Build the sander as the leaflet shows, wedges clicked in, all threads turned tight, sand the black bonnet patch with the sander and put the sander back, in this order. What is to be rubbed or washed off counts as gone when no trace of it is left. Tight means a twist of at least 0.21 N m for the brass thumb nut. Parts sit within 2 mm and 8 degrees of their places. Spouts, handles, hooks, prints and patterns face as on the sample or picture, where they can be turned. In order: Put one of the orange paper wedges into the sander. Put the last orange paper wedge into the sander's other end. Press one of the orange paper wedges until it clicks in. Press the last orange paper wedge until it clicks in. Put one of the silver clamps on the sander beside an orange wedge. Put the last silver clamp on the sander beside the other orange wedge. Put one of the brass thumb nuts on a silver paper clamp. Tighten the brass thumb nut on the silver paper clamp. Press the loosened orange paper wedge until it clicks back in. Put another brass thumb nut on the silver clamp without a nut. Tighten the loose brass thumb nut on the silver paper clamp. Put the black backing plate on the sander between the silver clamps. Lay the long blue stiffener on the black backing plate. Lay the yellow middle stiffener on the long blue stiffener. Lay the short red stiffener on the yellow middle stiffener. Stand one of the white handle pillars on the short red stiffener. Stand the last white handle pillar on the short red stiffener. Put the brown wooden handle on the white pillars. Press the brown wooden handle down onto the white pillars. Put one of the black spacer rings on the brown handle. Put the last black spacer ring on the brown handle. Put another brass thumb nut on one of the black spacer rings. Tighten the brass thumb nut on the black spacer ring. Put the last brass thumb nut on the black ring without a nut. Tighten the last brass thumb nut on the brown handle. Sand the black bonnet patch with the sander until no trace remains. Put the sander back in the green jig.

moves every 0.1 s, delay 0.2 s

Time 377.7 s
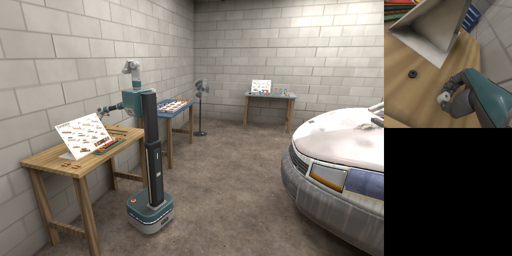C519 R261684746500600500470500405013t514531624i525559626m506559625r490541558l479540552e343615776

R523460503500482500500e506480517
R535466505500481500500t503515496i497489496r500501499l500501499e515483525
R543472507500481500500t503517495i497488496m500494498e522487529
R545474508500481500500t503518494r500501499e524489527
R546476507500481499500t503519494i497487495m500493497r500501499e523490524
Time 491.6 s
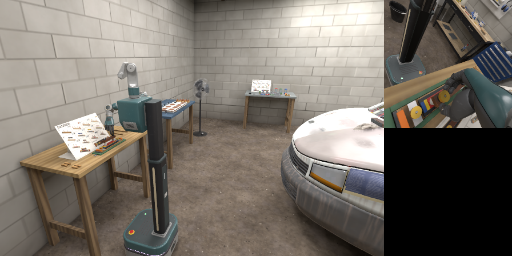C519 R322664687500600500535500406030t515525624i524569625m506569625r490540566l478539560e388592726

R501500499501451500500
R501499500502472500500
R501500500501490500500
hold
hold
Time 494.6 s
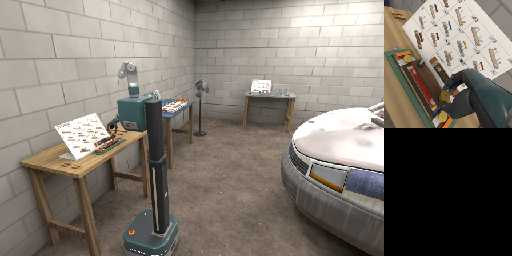C519 R324664687500600501400500493018t514531624i524566625m507563625r490542556l478541551e415589730

R500500496501553500500e454509496
R500500496501557500500e444511492
R500500496501559500500e440512488
R499500497501560499500
R499500497501560499500t506518494i498490497m499492497r500501499
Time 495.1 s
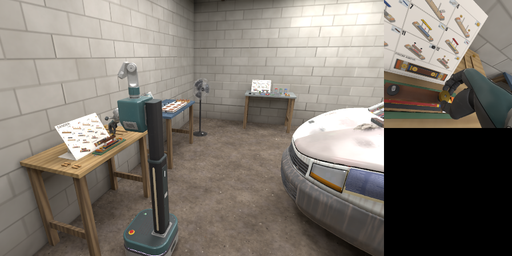C519 R324664687500600500430500571018t514531624i524566625m507563625r490542556l478541551e399593729

R499500497501560499500e454516479
R500500497501554499500e462503482
R500500498501534500500e476493489
R500500498501514500500
hold
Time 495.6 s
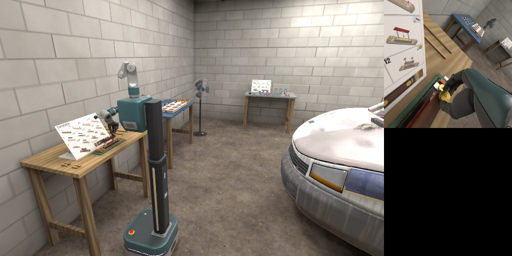C519 R323664686500600500519500598018t515531624i524566625m506563624r490543556l478541551e374600720

R500500499
Rt505517494m500493498
Rt502508498i499495499m500497499
Rt499500500i500501500m500501500
Rt500499500e498492500
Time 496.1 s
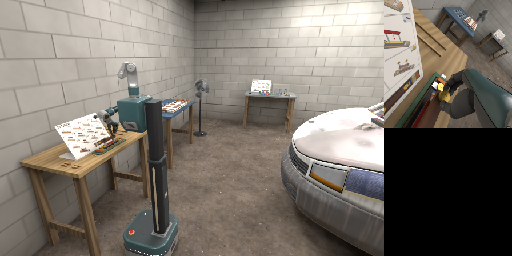C519 R323664686500600501524499597019t515531624i524566625m506563625r490543556l478541551e371598718

R500500498500499500500t501499500i500502500m500502500
R500500499500485500500t501498500i500502500m500502500e505489504
R501500499500463500500i500502500m500502500
R502499500500447500500m500501500e534485518
R503499499499442500500i500499500
R503499499499441500500i500498500
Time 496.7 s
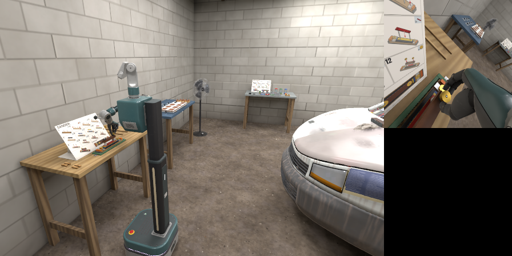C519 R323664686500600501502499600025t515528624i524569625m506567625r490543556l478541551e374594720

R502499499499440501500t500499500m500501500r500499501l500499501
R501499499500441501500t500498500i500500501m500502500r500497503
R500499499500442501500i500501500l500499501
R500499499499447501500i500500499r500500502l501500502
R500499500499454500500i500500499r500500502l501499505
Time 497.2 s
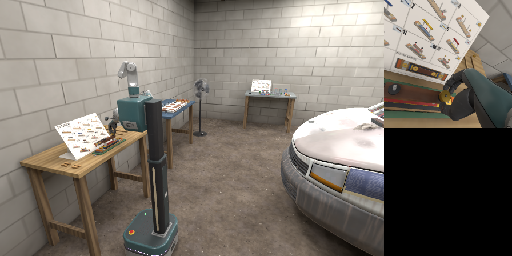C519 R324664687501600501417500555027t515526624i524568625m506568625r490541557l478541551e400589729

R500499500499460500500
R500500499499464501500r500500502l500499502
R500500500499467501500r500500502l500500502
R500499500499468501500i500500501r500500502
R499498500500468500500r500500502
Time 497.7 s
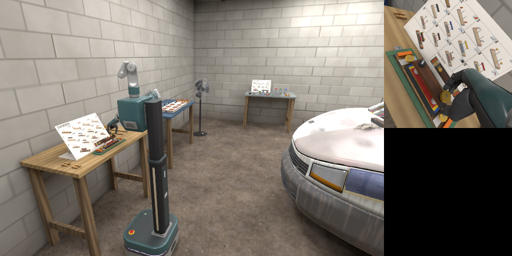C519 R324664687501600501402501480028t515525624i524569625m506569625r490540561l478539556e414587730

R500499499500467500500t500499500r500500502l501500502
R500499498500464500500r500500502
R500499498499462501500r500500502
R500499497499458501500r500500502
R500499498500450500500
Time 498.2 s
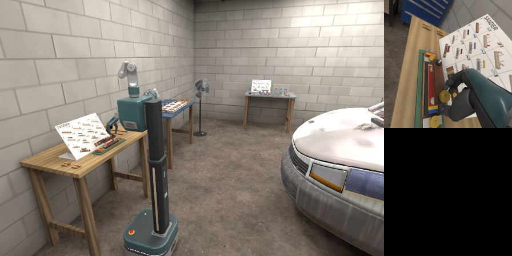C519 R323664688501600501428501431029t515525624i524569626m506569625r490540564l479539559e410586730

R500499498500443500500e457517493
R499499498499441500500
R500500498499441500500
R500499498500440500500e448502483
R501500497501440500500
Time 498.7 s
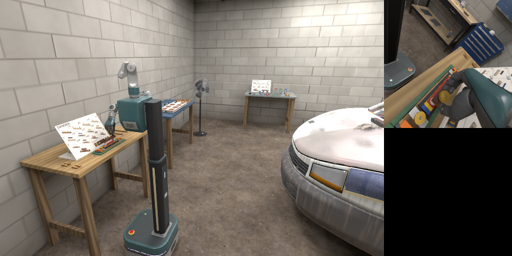C519 R323664687500600500505500400029t515524624i524569626m506569625r490540566l479539559e393591728

R501500498501440500500e455494480
R501500499501451500500
R500499500501472500500
R501500500
hold
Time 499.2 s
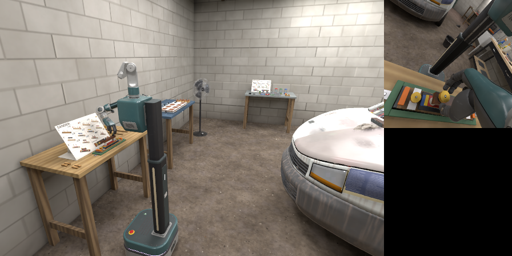C519 R322664687500600500586500449029t515524624i524569626m506569625r490540566l479539559e371591719

hold
Rt500501501i500497500m500499501
R501499498t500504501i500494500m500496501
Ri500494500m500495500
Rt500506500i500499500m500494500
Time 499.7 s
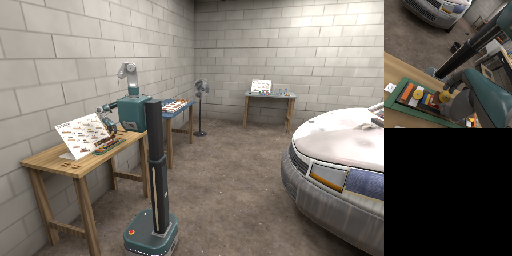C519 R322664687500600500590500456029t515524624i524568626m506569625r490540566l479539559e370591719

R501500499500501500500t500506499m500494499
R501500499500505500500t500505499i499495499m500498499
R501500499500523500500t501510497i499491498m500496498r500500498l500500498e513500507
R501499500501544500500t502516495i499489497m500493497r500500497
R501499500501556500500t502516495m500493497r500500497l501500497e540501518
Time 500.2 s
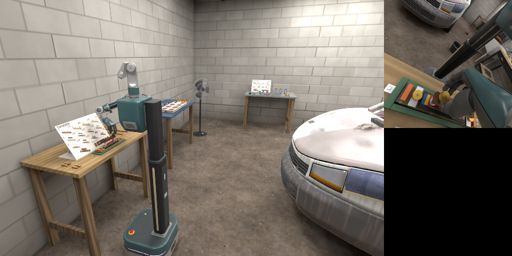C519 R323664687500600500589500454021t515528625i524565626m506564626r490540566l479539559e371591719

R502499500500559500500t503516495i498490497r500500497
R502499499500559501500t503518494i497489496m500491496r500500497l501501498e550498517
R502499499500560500500t504520493i497488496r500500497l500500498
R502499499500560500500t504521493m500490496r500500497l500500498
R503499499500558500500r500501497l500500498e549494508
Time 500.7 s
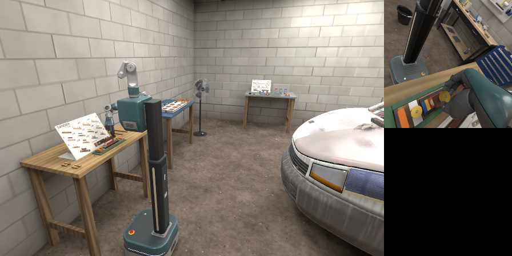C519 R323664687500600501521501402019t514530624i524564626m506563625r490540561l479540556e389591726

R503499499501551501500l500501498
R502499498501544500500
R502500498501540500500t505521493i498487496r500501498l500501498
R502500498500537500500
R503500498500534501500
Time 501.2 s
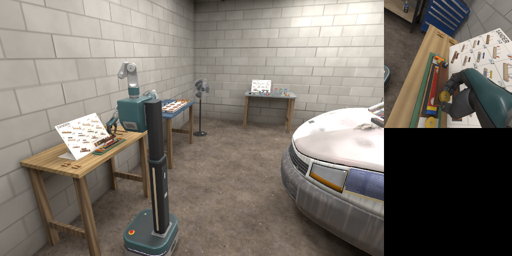C519 R323664687501600501435501424019t514530624i524564626m506563625r490541558l479540553e410588730

R503500497501533500500r499502499l500501499
R502500497501534500500
R501501497501536500500
R501501497501537500500
R501500497501540499500
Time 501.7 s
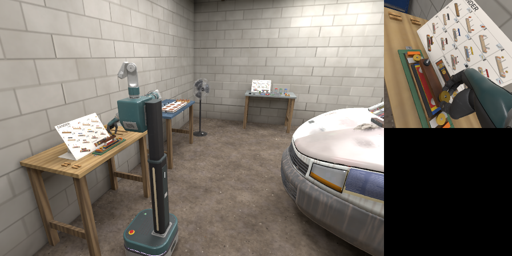C519 R324664687500600500403500475019t515530624i524564626m507563625r490543556l478542551e416589730

R502500497501547499500
R501501497501553500500e457509497
R501501496501557500500
R501500496501559499500
R501500496501560499500e440516483
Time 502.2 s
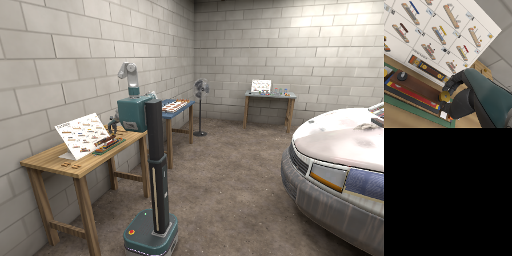C519 R323664687500600500412500547019t515530624i524564626m507563625r490543556l478542550e405593729

R500500497501559499500e446516480
R500500497501559499500e453514479
R500500497501554499500e460502481
R500500497501535499500
R500499497501514499500
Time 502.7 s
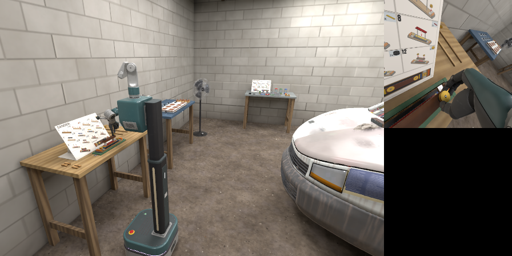C519 R323664687499600499493501600019t515530624i524564626m507563625r490543556l478542550e379600722

hold
hold
Rt503514496i499491497m499494498
Rt501507499i499495499m500497499e499496500
Rt499500500i499500500m501500500
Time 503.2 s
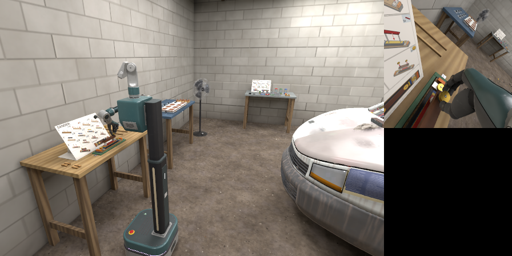C519 R323664686500600501524500597019t516530624i524564626m507563625r490543556l478542550e372599719

R500500498500499500500t500499500i500501500m500501500e499492501
R501500499500495500500t500498500i500501500m500501500e501490502
R501500499500477500500t500498500i500501500m500502500e510487507
R501500499500457500500t500497500i500502500m500503500
R502500499500444500500i500503499m500504499
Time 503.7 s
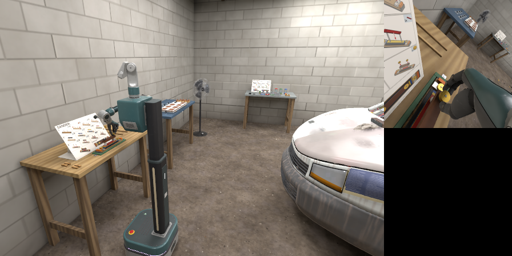C519 R323664686500600500521500598023t516528625i524567626m506565625r490543556l478542550e371596719

R502499499499441500500t500498500i500503499
R502499500499441500500i500502500r500499501l500500501
R501499500500441501500i499500500r500498504l500498504
R501499500500441501500i500499500m500500501l501498506
R501499500499443501500i500499500r500499507l501499503e556490507
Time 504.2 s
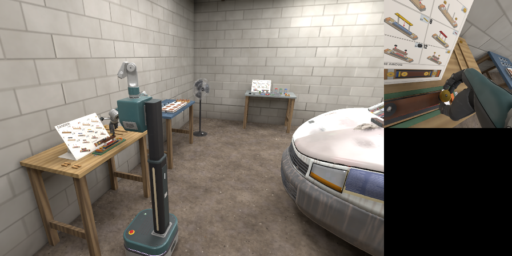C519 R323664686501600500438501579030t515525625i524571625m506569625r490543556l478542551e390591727

R500499500499450501500l501498503
R500499500499458501500r500499504l501499503
R500500499499462500500r500500502
R500499500499465500500
R500499499499467501500r500500501l500500501
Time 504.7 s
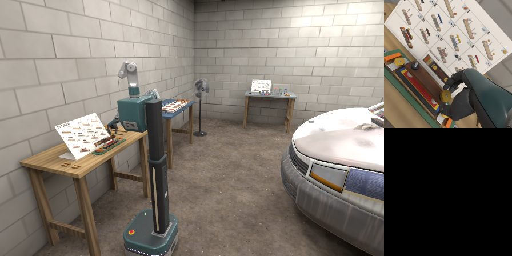C519 R324664687501600501400501500030t515525625i524570626m506570626r490540564l479539557e413587730

R500499500500468501500
R500499500500468501500
R499499499500466500500
R499499498500464500500
R500499497500461500500
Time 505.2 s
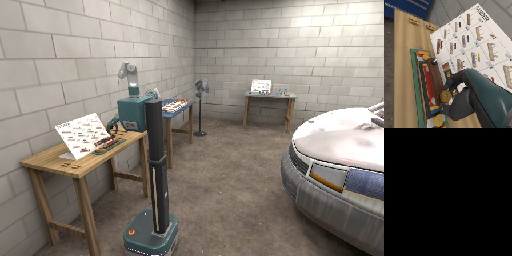C519 R324664688500600501416501446030t515525625i524570626m506569626r490540566l478539559e413585730

R500499498499454501500
R500499498499447501500
R500499498499442500500
R500499497500440500500e451518488
R500500497500440500500
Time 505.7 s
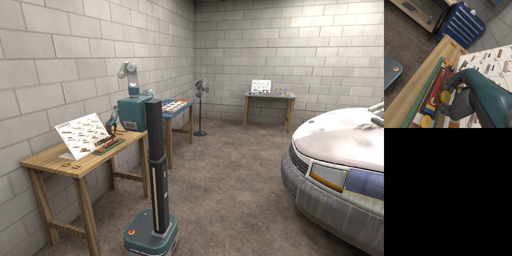C519 R323664688500600501473500404030t515525625i524570626m506569626r490540566l478539559e400588729

R500501498500441500500
R500500499501441500500e453497481
R501500498501442500500
R501499499501458500500e472492486
R501499499501480500500
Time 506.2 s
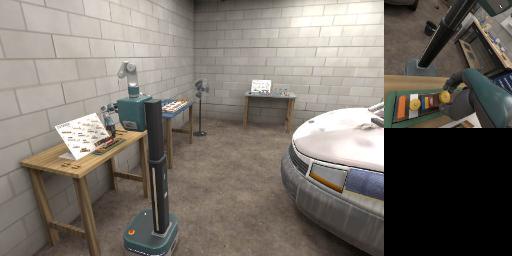C519 R323664687500600499568499427030t515525625i524570626m506569626r490540566l478539559e377593722

hold
R501500500
hold
Rt500505500i500495500m500495500
Ri500494500m500494500
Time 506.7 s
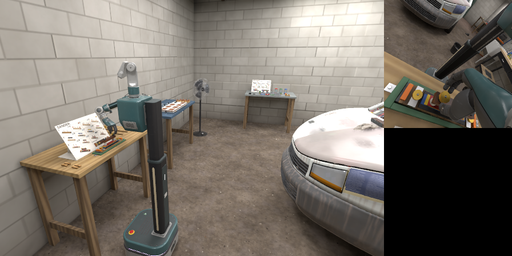C519 R323664687500600500590500457030t515525625i524570626m506569626r490540566l478539559e370590719

R501499499500501501500t500505500i500494500m500494500
Rt500502499i500498499m500498499
R501499499500501500500t500510497i499495498m500495497r500500499l501500499
Rt501518494i498492497m499492496r500500497l501501498
R500499499500509500500t502522493i498490497m499490496l501501497
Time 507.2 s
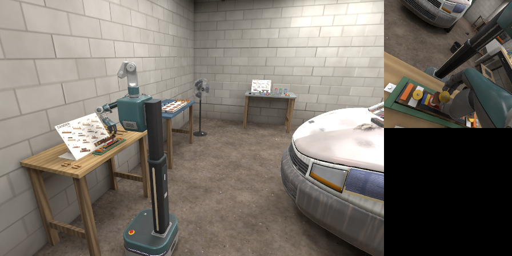C519 R323664687500600500590500456022t515528625i524565626m507565626r490540566l478539559e371590719

R501499499501530500500r500500497
R501499499501549500500t502520494i499490497m500490496r500500497l500500498e530502515
R502499499500558500500l500500498
R502498499500559501500r500500497l500500498
R502499499500560500500e550499516
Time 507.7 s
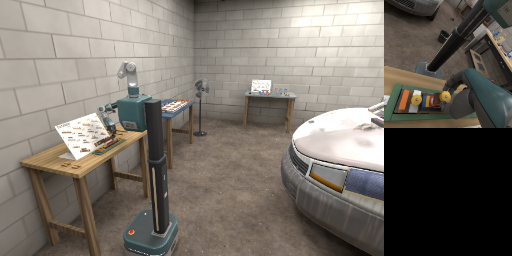C519 R323664687500600501569501427019t515530624i524564625m506565625r490540562l479540555e376591722

R502499499500560500500r500501497l500501498
R502499499500559500500
R502499499500556501500
R502499499500549501500m499489496r500501499l500501499e537493504
R502499499501542500500
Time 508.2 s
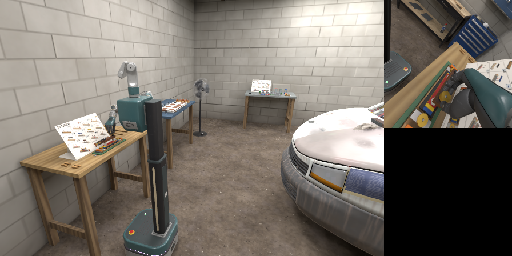C519 R323664687501600501474501403019t515530624i524564625m506565625r490541558l478541552e401590729

R501500498501538500500
R501500498500536500500r500501499
R502500498500534500500
R501500498500533500500
R502500498500535500500
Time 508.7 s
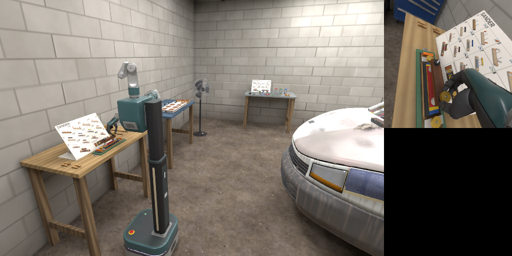C519 R323664687500600501416501446019t515530624i524564625m506565625r490542557l478542551e414588730

R502500498500537500500
R501500498501538500500
R501500498501542499500
R501500498501549499500
R501500498500555500500
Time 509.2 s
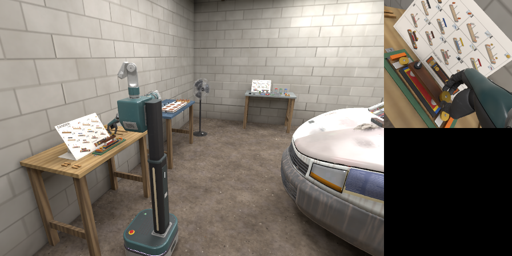C519 R324664687500600500400500503019t515530624i524564625m506565625r490542556l478542551e414590730

R500500498501559500500e444513492
R501500498501560499500
R500500498501560498500e441515482
R500500498501560499500
R501500498501560499500e455510480
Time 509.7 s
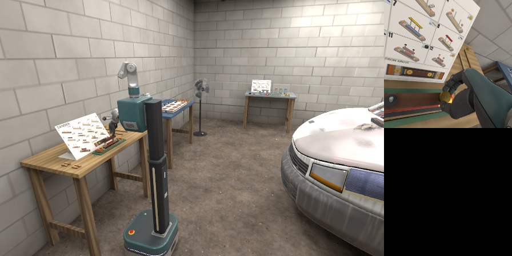C519 R323664687499600500442500582019t515530624i524564625m506565625r490542556l478542551e392596727

R501500498500549498500e465498484
R501500498500528498500
hold
hold
hold
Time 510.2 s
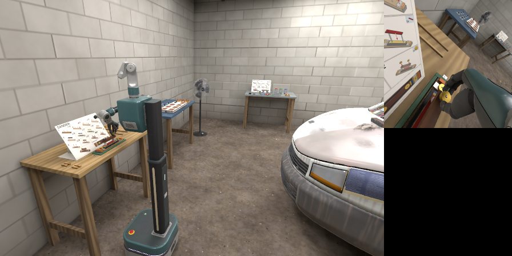C519 R323664687499600500523500597019t515530624i524564625m506565625r490542556l478542551e373599719

Rt502516495i498492498m500492497e499496500
Rt501506498i499497499m500497499
R501500498500499500500t500499500i500501500m500501500e498492500
R501500498500496500500t500499500m500501500e499490501
R501500498500478500500t500498500i500501500m500502500e509487507
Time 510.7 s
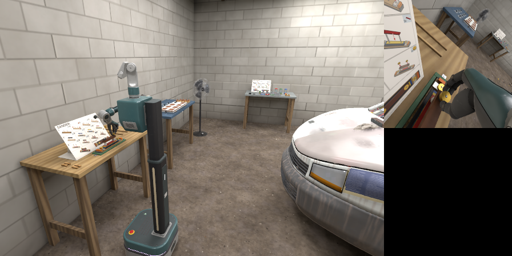C519 R323664687500600500524500597020t515530624i524564625m506565625r490542556l478542551e372598719

R502500499500458500500t500498500i500502500m500502500
R502499499500446500500t500497500i500503500m500503500
R502499499500444501500m500502500
R501499499500444501500
R501499500500443501500t500499500i500499500r500499502l500499501
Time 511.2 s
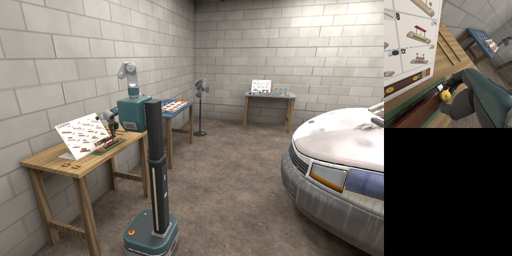C519 R323665686500600500477500597027t515527624i524568625m506568625r490542556l478542551e379593723

R501499500500443500500t500499500i500499500r500499504l500498504e560489512
R501499500499444500500l500499503
R500499499499450501500i499500500r500497504
R500499500499456501500r500498503l501500502
R499499500499460501500r500499503
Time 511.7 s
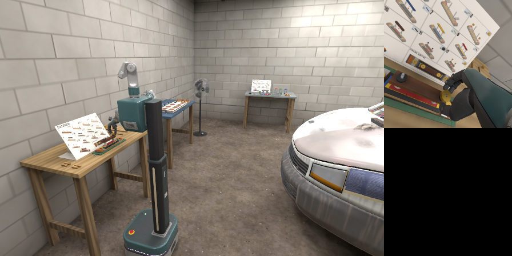C519 R324665687501600501406501535029t515525624i524569625m506570626r490541560l478540554e405588730

R499498500499464501500
R499499500499467501500r500500502l500500502
R500499500500468500500
R500499500500468500500r500500502l500500502
R500499499500467501500r500501501
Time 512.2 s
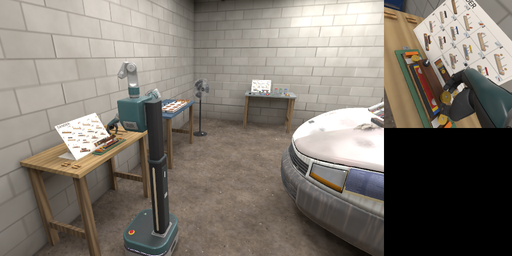C519 R324664687500600500405500469029t515525624i523569625m506570626r490539564l479540557e415586730

R500499498500466501500r500501501
R500499498500463500500l500499501
R500499498500456500500
R500499498499448500500
R500499497499443501500e460521493
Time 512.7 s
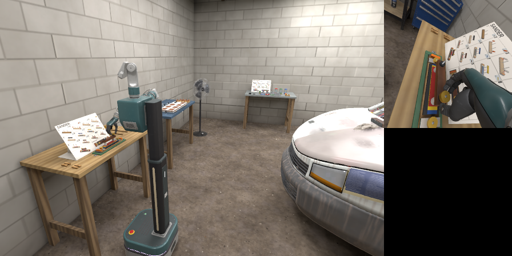C519 R323664688500600501437501422029t515525624i523569625m506570626r490540566l478540559e409586730

R499499498500443501500
R500501498500443500500
R500499498500443500500e449500484
R500500498501443500500
R500499499501450500500e460494483
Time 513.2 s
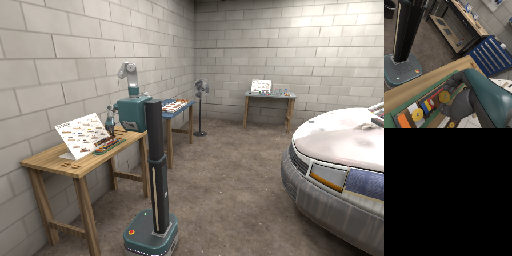C519 R323664687499600500525500403029t515525624i523569625m506570626r490540566l478539559e389593726

R501500499501469500500
R501499500501488500500
hold
hold
R501500499t500501500i500499500m500498500
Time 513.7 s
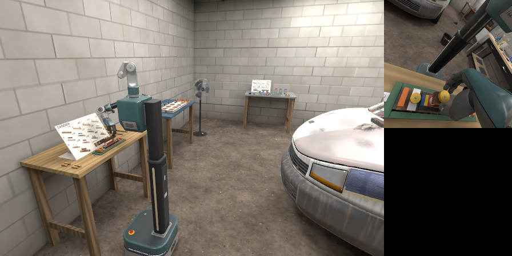C519 R322664687500600500580500439029t515525624i523569625m506570626r490540566l478539559e374592720

Rt500504500i500495500m500495500
R501500499500501500500m500495500
Rt500504500i500498500m500495500
Rt500504500i500501500m500495500
R501499499501504500500t500504499i500496499m500497499
